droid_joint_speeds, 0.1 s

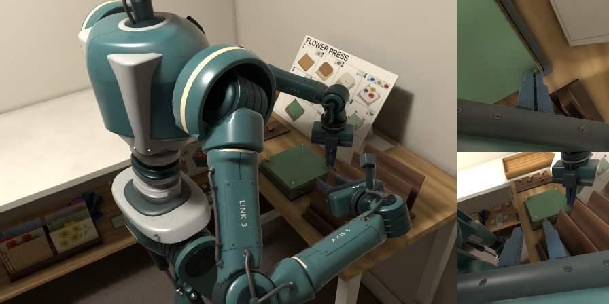R joints -39 34 33 120 -68 79 -83, 267 -278 184, 31 87 -38, 94 -33 1, 32. L joints 64 -15 -89 48 -114 79 100, 455 -127 59, 0 0 -100, 57 -82 0, 2. Torso joints 488. Base. Camera -291 -699 793, 45 66 -60, 79 -61 -9

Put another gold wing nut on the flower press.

[0.00, 0.00, 0.00, 0.00, 0.00, 0.00, 0.00, 0.71, 0.09, 0.03, -0.17, 0.04, 0.19, -0.08, -2.02, 1.00, 0.000, 0.000, 0.000, 0.00]
